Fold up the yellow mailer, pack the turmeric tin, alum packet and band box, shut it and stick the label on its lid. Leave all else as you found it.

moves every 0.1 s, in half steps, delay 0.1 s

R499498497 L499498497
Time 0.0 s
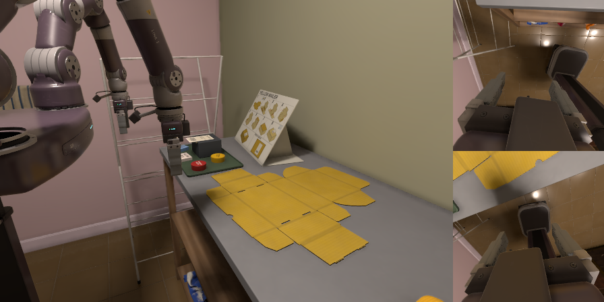C520 R466571417500600500525500403094e444452390 L391571527500600501526501403094e388453492

B503497503
B511490512
B522480524
B531471534
B539465542
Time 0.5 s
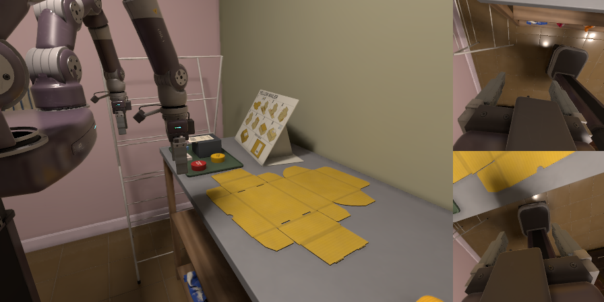C520 R473570417501600500531500405094e454452388 L391571522501600500532500405094e392453486

R508502496 B543462546
B544461547
B542463545
B537468540
B530473533
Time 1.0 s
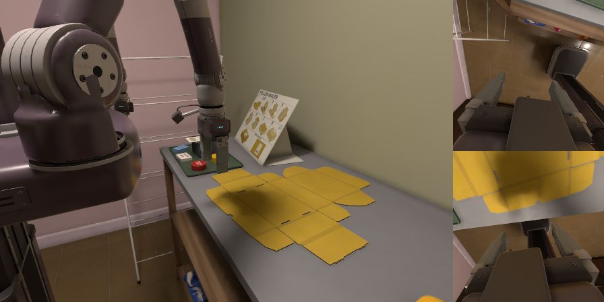C520 R496571419500600500547500412094e480452388 L397571509500600501548501412094e402453475

B520482522
B509492510
hold
hold
hold
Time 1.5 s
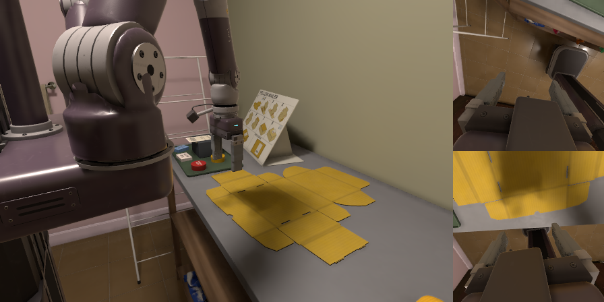C520 R500571421500600500550500414094e486452389 L397571506500600501551501414094e405453472

hold
hold
hold
hold
hold
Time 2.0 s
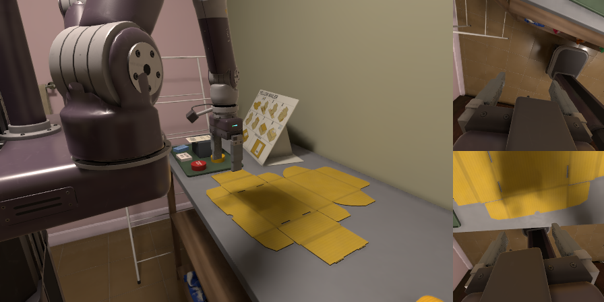C520 R500571421500600500550500414094e486452389 L398571506500600501551501414094e405453472

hold
R516502493500500500495 L528502492500500500495
R534506490500500500487 L561506489500500500486
R551510484 L585510485
R561512483500500500491 L597512483500500500492
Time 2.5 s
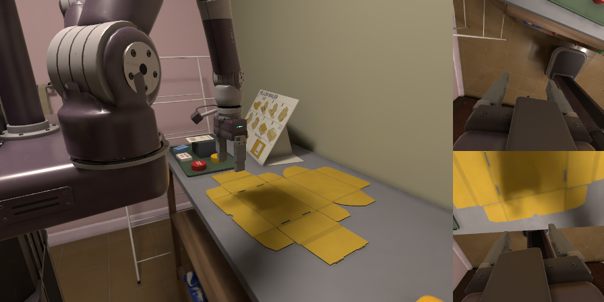C520 R507572419500600500550500414081e491454388 L409572505500600501552501414080e412453473

R563514482 L602512483
R564514480501500499492 L602512483500500500492
R566512482 L602514483
R566512482500500500491 L602514483500502497492
R567512480 L601514481
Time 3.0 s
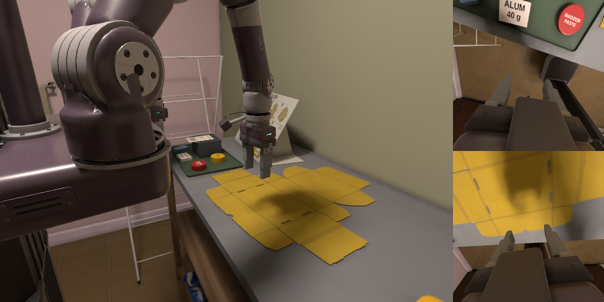C520 R524576414499600500550500414055e502459386 L437576501499600500551501414056e430456473

R567514480500500497491 L602514483500500497492
R564514480 L602512483
R566512482501500499492 L602512483501500499492
R566512482 L602514483
R567514480500500500491 L602514483499500499492
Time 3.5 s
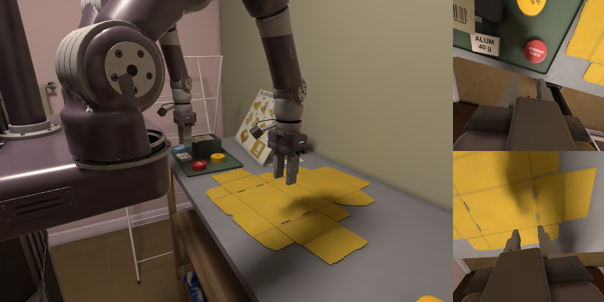C520 R543580410499600501550501414038e513465383 L466581497499600501551501414040e449461470

R566514482 L601512484
R566512482500500497491 L602514486500500497492
R564512480 L604514484
R564512480500500497492 L602514483500500497492
R566514482500500500500 L602512483
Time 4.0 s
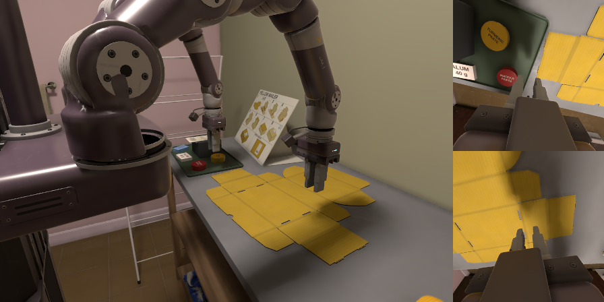C520 R561585405500600500550500414012e523474379 L493585493499600500551501414016e465470465

R566514482500500500495 L604514484500502500493
R564514483 L604514484
R561518483500500497495 L601516484500500497492
R547532488 L597522485
R531544495 L585534488
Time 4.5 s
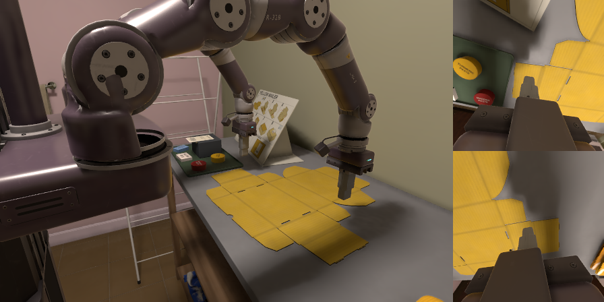C520 R578591400500600500550500414000e532487375 L522590488499600500551500414000e479485460

R516544502 L555548491
R503538503 L524556496
R499520501 L506536500
L500512500
hold
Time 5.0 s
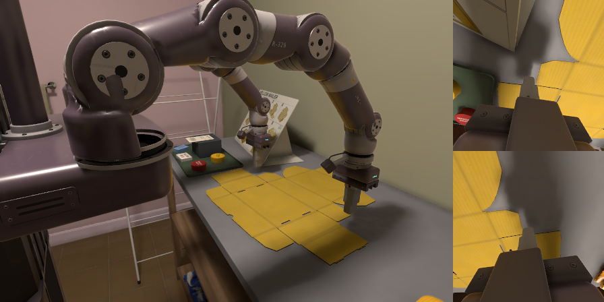C520 R581599401500600500550500414000e533496376 L530600488500600500551500414000e483498459

hold
hold
L497498500
hold
R496496498
